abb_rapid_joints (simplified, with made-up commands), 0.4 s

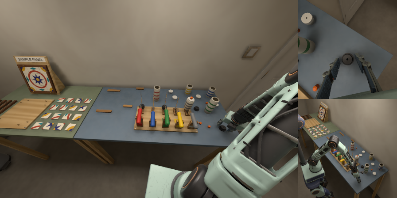R joints 36 34 0 118 11 8 -16, 451 -298 35, 29 -17 -94, -52 -86 0, 55. Torso joints 398. Base. Camera -1 152 675, 68 14 -72, 21 -98 0
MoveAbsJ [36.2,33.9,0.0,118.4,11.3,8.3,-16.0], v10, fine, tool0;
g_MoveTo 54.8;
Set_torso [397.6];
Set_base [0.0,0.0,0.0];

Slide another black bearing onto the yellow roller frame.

MoveAbsJ [36.2,33.8,0.0,118.4,11.3,8.3,-16.0], v10, fine, tool0;
g_MoveTo 23.8;
Set_base [-0.2,-0.2,0.0];
